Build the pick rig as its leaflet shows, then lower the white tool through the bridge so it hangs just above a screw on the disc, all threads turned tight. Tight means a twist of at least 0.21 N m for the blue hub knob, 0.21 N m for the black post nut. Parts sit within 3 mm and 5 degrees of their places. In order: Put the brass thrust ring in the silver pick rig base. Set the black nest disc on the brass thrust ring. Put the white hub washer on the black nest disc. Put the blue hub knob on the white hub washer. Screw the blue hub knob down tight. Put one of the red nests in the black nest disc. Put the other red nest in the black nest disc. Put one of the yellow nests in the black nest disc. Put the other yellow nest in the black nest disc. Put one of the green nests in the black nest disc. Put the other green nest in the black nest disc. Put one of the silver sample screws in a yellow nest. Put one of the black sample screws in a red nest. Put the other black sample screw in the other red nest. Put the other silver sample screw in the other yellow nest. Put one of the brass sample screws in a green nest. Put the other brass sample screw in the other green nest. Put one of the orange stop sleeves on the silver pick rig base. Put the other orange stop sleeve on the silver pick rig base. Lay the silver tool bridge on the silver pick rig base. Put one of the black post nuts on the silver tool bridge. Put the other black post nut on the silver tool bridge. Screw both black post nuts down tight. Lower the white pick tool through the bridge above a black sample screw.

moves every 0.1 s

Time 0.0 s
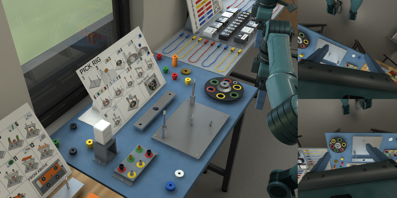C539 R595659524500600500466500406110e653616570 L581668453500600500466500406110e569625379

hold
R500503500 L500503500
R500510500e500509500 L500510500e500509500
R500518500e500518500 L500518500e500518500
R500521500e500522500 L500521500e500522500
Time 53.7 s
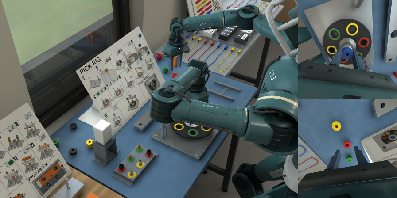C539 R525732588499600500425499434043e598663576 L539730503500600501461499592032e506662435

L501500499500557500500
L501500499500557500500
L501500499500557500500
L501500499500557500500e500499500
L501500499500556501500
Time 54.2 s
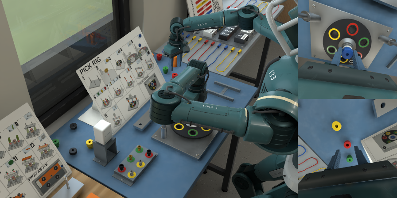C539 R525732588499600500425499434043e598663576 L539730503501600501560499580032e506663435

L501500499500557501500
L501500499499557500500
L501500498499557500500
L500500498499557501500
L500500498499557501500e500497500
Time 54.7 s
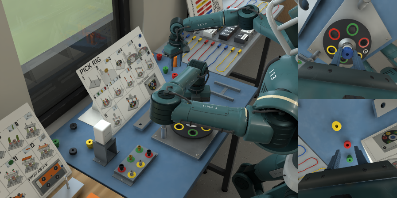C539 R525733588499600500425499434043e598662576 L539730503501600501599499488032e506664435

L500500498500556501500
L500500498500557501500
L500500499500557501500
L500500499500557501500
L500500499500557501500
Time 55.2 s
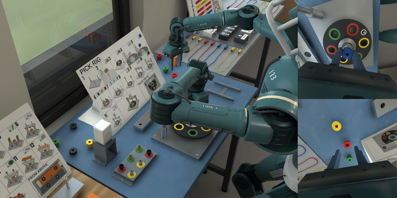C539 R525732588499600500425499434043e598663576 L539730503501600501541500409032e506664435

L500500499500557501500
L500500499500557501500e500498500
L500500499500556501500
L500500499500557500500
L500500499500557500500
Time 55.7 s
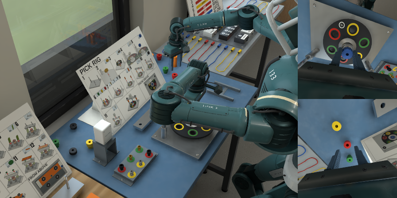C539 R525732588499600500425499434043e598662576 L539730503500600501450501413032e506664435

L500500499500556500500
L500500500500556500500e500498500
L500500500500556500500
L500500500500556501500
L500500500500544501500
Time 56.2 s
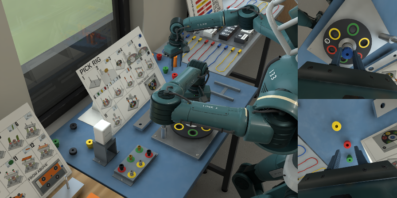C539 R525732588499600500425499434043e598662576 L539731503501600501401501510032e506664435

L500500500500521500500
L500500500500506500500
hold
hold
L500500500500500501510
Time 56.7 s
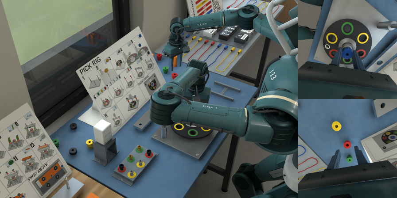C539 R525732588499600500425499434043e598662576 L539731503501600501404500529032e506664435

hold
L500500500500500500500
hold
L500500500500488500500
L500500500500466500500
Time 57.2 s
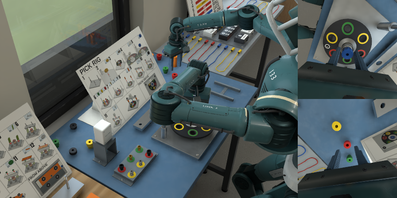C539 R525732588499600500425499434043e598662576 L539731503500600501404500527042e506664435

L500500500500451500500e500499500
L500500500500446500500
L500500500500445500500
L500500500500445500500e500498500
L500500500501445500500
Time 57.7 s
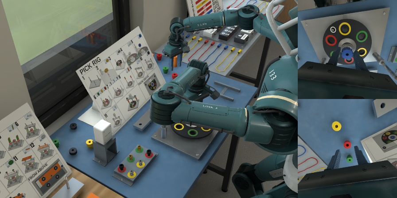C539 R525732588499600500425499434043e598663576 L539731503500600500426500433042e506664435

L500500500501445500500
L500500500500445499500
L500500500500445499500
L500500500500445500500e500498500
L500500500500445500500
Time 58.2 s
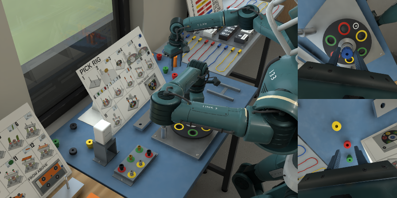C539 R525732588499600500425499434043e598662576 L539731503500600501518501402042e506664435

L500500500500445500500
L500500500500445500500
L500500500500445500500e500498500
L500500500500446500500
L500500500500445500500
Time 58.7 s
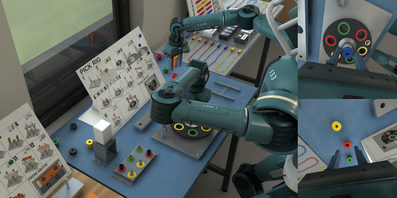C539 R525732588499600500425499434043e598662576 L539731503500600501593500463042e506663435

L500500500500445500500
L500500500500445500500e500499500
L500500500500445500500
L500500500500446500500
L500500500500446500500
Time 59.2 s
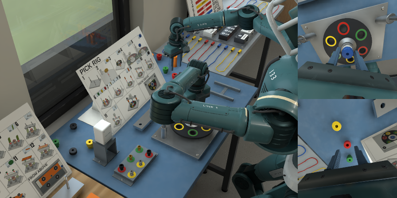C539 R525732588499600500425499434043e598662576 L539731503501600501580499560042e506664435

L500500500500446500500e500498500
L500500500500445500500
L500500500500445500500
L500500500500445500500
L500500500500446500500e500498500
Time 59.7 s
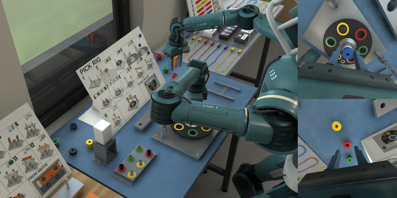C539 R525732588499600500425499434043e598662576 L539731503501600501491499600042e506664435

L500500500500445500500
L501500500500458500500
L501500500500479500500
L500500500
hold
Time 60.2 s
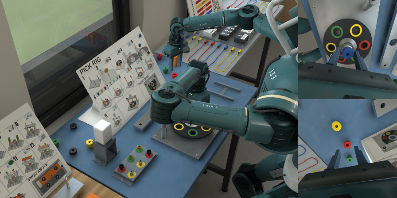C539 R525732588499600500425499434043e598662576 L539731503500600501437500578042e506663435

L500500500500500500476
L500500500
hold
hold
hold
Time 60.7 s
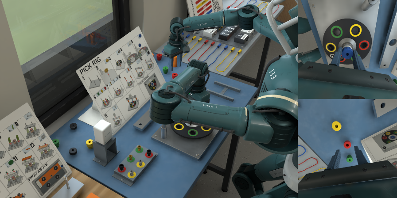C539 R525732588499600500425499434043e598662576 L539731503500600501437499577032e506663435

hold
L500500499500512500500
L500500499500534500500
L500500499500549500500
L500500499500554500500e501496501
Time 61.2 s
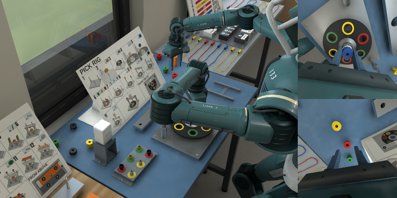C539 R525732588499600500425499434043e598662576 L539731503500600501473499596032e506664435

L500500499500554500500
L500500499500555501500
L500500499500555501500
L500500499500555501500
L500500499500555500500
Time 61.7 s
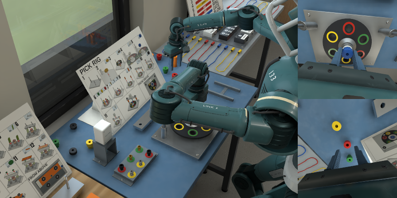C539 R525732588499600500425499434043e598663576 L539731503501600501574499567032e506663435

L500500499499554500500
L500500499499554501500
L500500499500555501500
L500500499500554501500e500497500
L500500499500554501500
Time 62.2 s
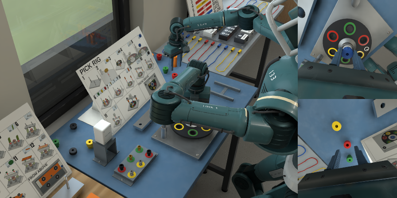C539 R525732588499600500425499434043e598663576 L539731503501600501597499474032e506664435

L500500499500554501500
L500500499500554501500
L500500499500554501500
L500500499500554501500
R500503500 L500500499500554501500
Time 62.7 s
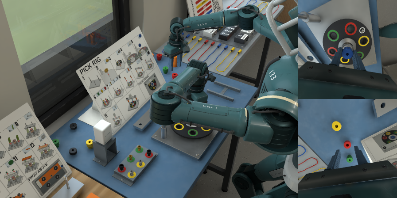C539 R525733588499600500425499434043e598663576 L539731503501600501531500405032e506664435

R500511499 L500500499500554501500
R500519499 L500500499500555501500e500498500
R500524500 L500500499500554501500
R501524500 L500500499500554500500
R500519499 L500500499500554500500
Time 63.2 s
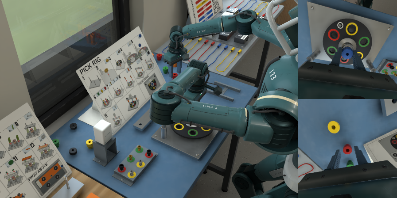C539 R525743588500600500425499434043e597668575 L539731503500600501437501423032e506664435

R500511499500500500471 L500500499500555500500
L500500499500555500500
L500500499500543500500e500496499
L500500500500522500500
hold
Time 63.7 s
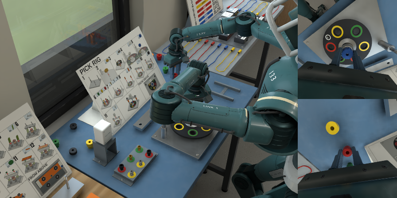C539 R525745588500600500425500434027e596670575 L539731503501600501402501480032e506663435

hold
hold
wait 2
L500500500500514500500
L500500500500525500500
L500500500500521500500
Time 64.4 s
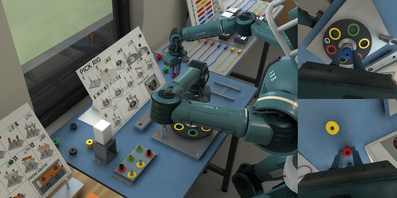C539 R525745588500600500425499434027e596670575 L539731503501600501400501501032e506663435

hold
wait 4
L501500500
hold
hold
L501500500500501500513
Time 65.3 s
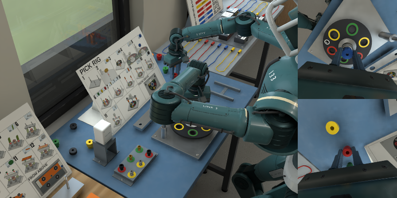C539 R525745588500600500425499434027e596670575 L539731503501600501400501504032e506664435

hold
hold
hold
R501496499 L500496500
R502488498500499500500 L500488500500499500500
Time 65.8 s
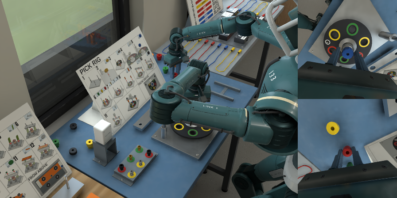C539 R525745587500600500425499434027e597669575 L539730503501600501400501505044e506663435

R508479492500496500500 L498479496500496500500
R517472482500493500500 L495473489500493500500
R526474472500489499500 L491476479500486500500
R531482465500487499500 L486485467500478500500
R533489460500486499500 L482494458500473500500
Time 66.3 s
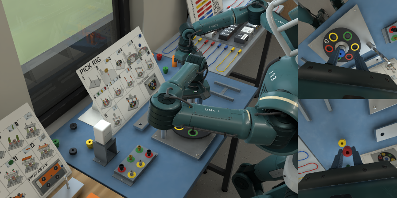C539 R537732574500600501438500422027e608660582 L534719492500600501402501479044e505658424

R532492457499485500500e521487509 L480499454500470500500
R529493455499484500500e515487505 L480500452500468500500
R527493454499484499500 L480500452499468500500
R524494452500485499500 L479501452499471500500
R519495451500486499500 L479500452499475500500e517504446
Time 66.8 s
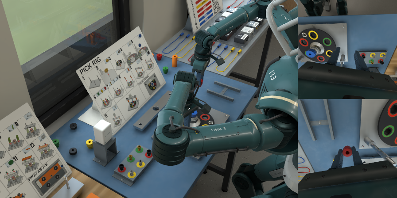C539 R551729550499600501462500407027e615654584 L522719466500600501429501430044e507659395

R515498448500490499500 L480500452500482500500e522505448
R511501447 L480500453500492500500e526505450
R506503447499499500500 L480501453
R501501447 L481500454
R497503449 L484500461
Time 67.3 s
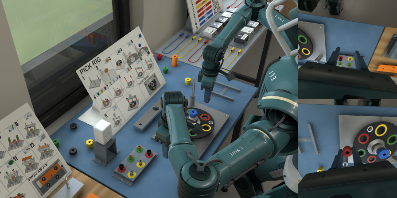C539 R554729521500600501468501405027e603652577 L511719442500600502437501422044e521663368

R494505455e466499474 L488501473
R493509467 L492502485
R495514481 L497501494
R498513492 L500500499
R499506498 L500500500
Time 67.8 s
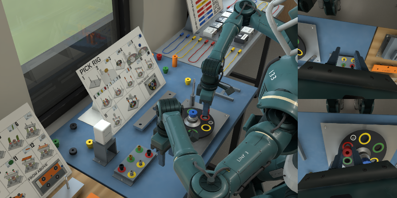C539 R552734509500600500468500405027e590654568 L509720436500600501437501422044e527665362

L500500500
hold
R500500500
R500502500
R500505499500499500500
R500508499
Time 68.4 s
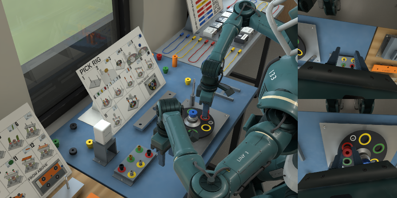C539 R552736509500600500469500405027e590655568 L509720436499600501437500422044e527665362

R500510500
R500510500
R500510500
R500507500
hold
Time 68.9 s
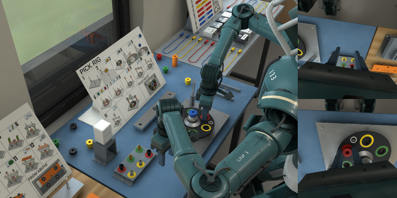C539 R552740509500600500469500405027e589657568 L509720436499600501437500422044e527665362

hold
R500502500500500500513
hold
hold
hold
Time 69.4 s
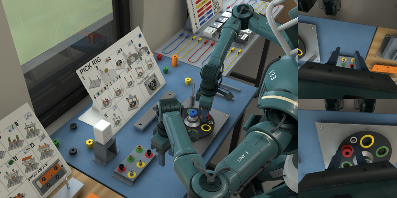C539 R552741509500600500469500405040e589658568 L509720436499600501437500422044e527665362

R500495500
R500488500
R501480505500500500503
R501474512
R501476524
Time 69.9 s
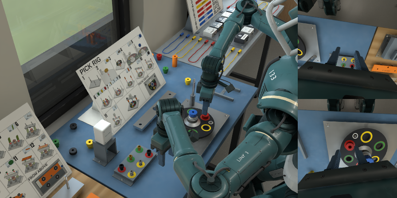C539 R552731512500600500469500405043e592654570 L509720436499600501437500422044e527665362

R502486537
R501494547
R500497552e532499521
R499498554e531499518
R497499553
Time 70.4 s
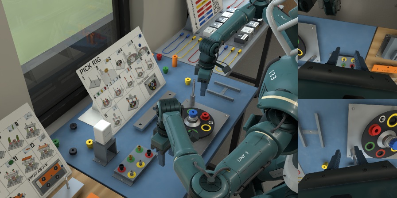C539 R552728535500600500469500405043e609652581 L509720436499600501437501422044e527665362

R496500553
R495500553501501500500
R493500554501503501500
R491500553502507504500
R489500553503510506500
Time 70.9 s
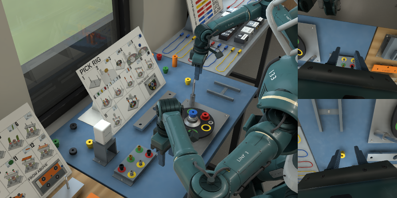C539 R549728567496600501463500407043e620655586 L509720436499600501437500422044e527665362

R488500553504511507500e512501504
R487500553504511507500
R486500554504511507500
R486501554504511507500
R485500553505511507500
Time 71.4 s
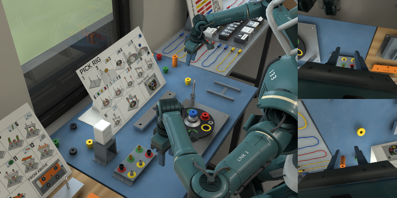C539 R542728596485598510444500417043e624658588 L509720436499600501437500422044e527665362

R484499552505511506500
R484499552505511506500
R483500552505511506500
R483502550505511506500
R485503542505509505500
